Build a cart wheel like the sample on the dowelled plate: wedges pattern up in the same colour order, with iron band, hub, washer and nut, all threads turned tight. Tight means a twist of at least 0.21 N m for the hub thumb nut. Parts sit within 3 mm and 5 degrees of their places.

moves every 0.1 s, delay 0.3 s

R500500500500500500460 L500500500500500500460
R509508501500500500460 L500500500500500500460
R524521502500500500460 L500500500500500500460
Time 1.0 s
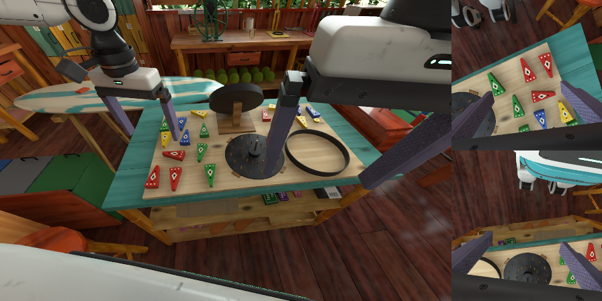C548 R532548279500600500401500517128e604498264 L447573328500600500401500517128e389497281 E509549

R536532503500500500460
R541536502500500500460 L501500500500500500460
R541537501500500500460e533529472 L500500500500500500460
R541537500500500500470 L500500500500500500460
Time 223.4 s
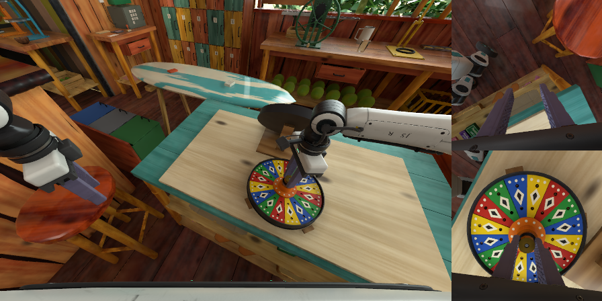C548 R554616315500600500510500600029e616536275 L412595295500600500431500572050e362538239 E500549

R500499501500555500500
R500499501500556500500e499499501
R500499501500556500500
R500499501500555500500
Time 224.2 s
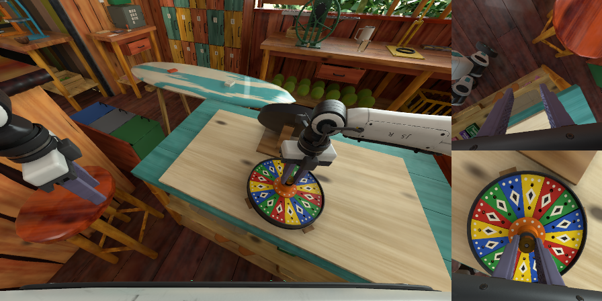C548 R554616315500600500598500481029e617537275 L412595295500600500431500572050e362538239 E500549

R500499501500555500500
R500499500500556500500
R500499500500556500500e500500500
R500499500500551500500
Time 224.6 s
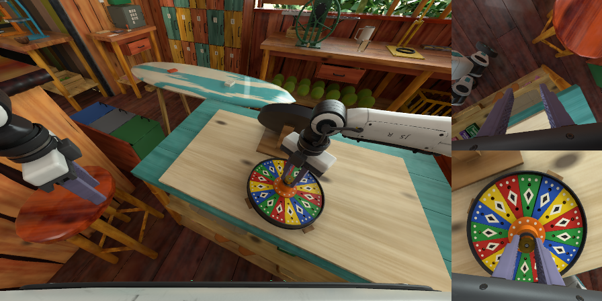C548 R554616315500600500552500414029e617538275 L412595295500600500431500572050e362538239 E500549

R500499500500532500500
hold
hold
R500499500500500500500
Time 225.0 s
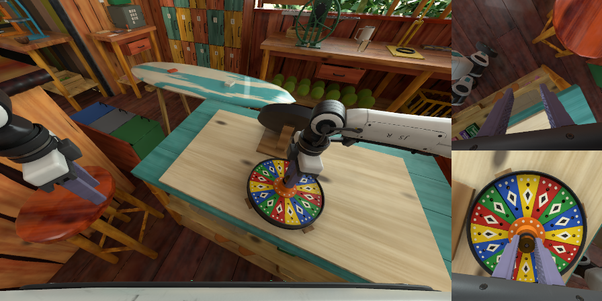C548 R554616315500600500478500403029e617538275 L412595295500600500431500572050e362538239 E500549

R500499500500500500510
R500499500500500500509
hold
hold
R500500500500496500500
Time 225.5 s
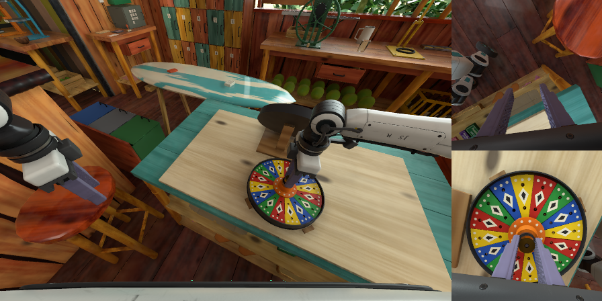C548 R554616315500600500474500404030e617539275 L412595295500600500431500572050e362538239 E500549

R500500500500477500500
R500500500500456500500
R500500500500447500500e499496501
R500500500500445500500
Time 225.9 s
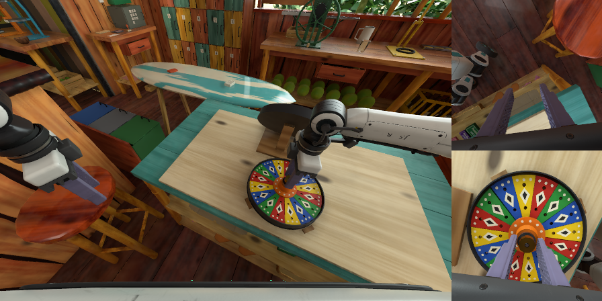C548 R554616315500600500480500402038e617539275 L412595295500600500431500572050e362538239 E500549

R500500500500445500500
R500501499500445500500
R500500500500445500500
R500500500500445500500e501495500
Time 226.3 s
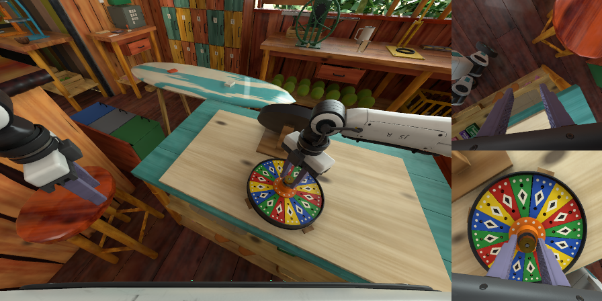C548 R554616315500600500556500417038e617538275 L412596295500600500431500572050e362538239 E500549

R500500500500445500500
R500500500500445500500
R500500500500445500500
R500500500500445500500
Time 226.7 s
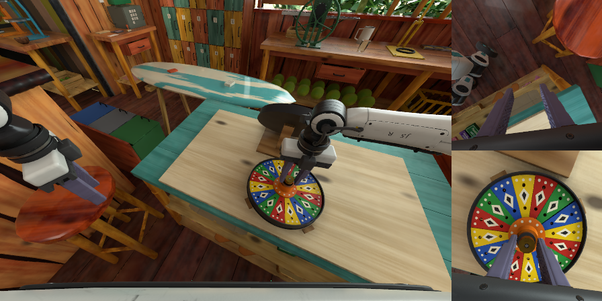C548 R554616315500600500599500486038e616536275 L412595295500600500431500572050e362538239 E500549

R500500500500445500500e499496501
R500500500500445500500
R500500500500445500500
R500500500500444500500
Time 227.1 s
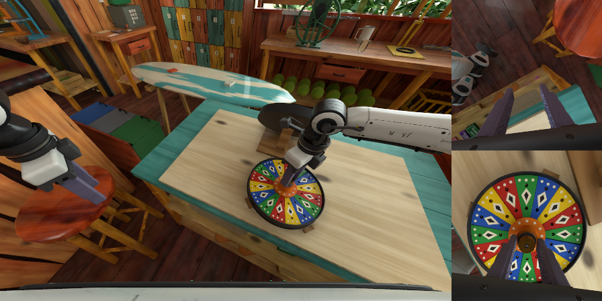C548 R554615315500600500577500564038e616536275 L412595295500600500431500572050e362538239 E500549

R501500500500444500500
R501500500500445500500e500497500
R500500500500445500500
R499499501500445500500
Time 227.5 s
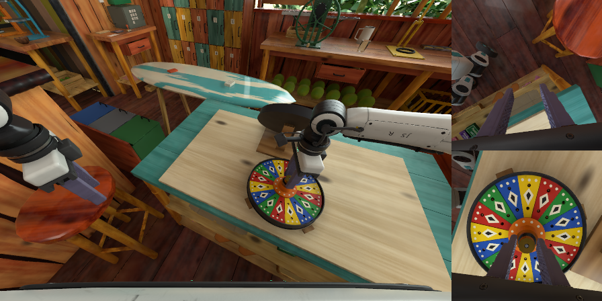C548 R554616315500600500504500600038e616536276 L412595295500600500431500572050e362538239 E500549

R500500500500445500500
R500500500500445500500
R500500500500445500500e500497501
R500500500500445500500
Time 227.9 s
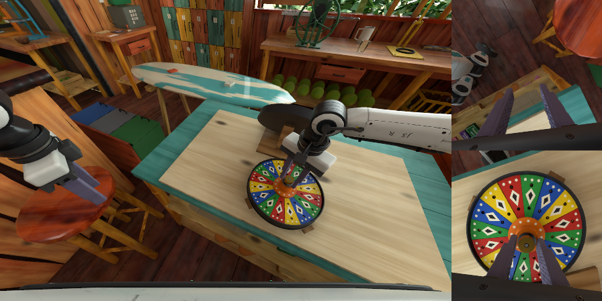C548 R554616315500600500429500570038e616535275 L412595295500600500431500572050e362538239 E500549

R500500500500445500500
R500500500500449500500
R500500500500468499500
hold
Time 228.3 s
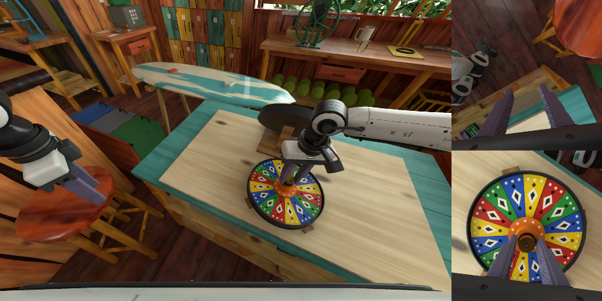C548 R554616315499600500400499494038e617535275 L412595295500600500431500572050e362538239 E500549

R500500500500498500500
R500500500500500500462
hold
hold
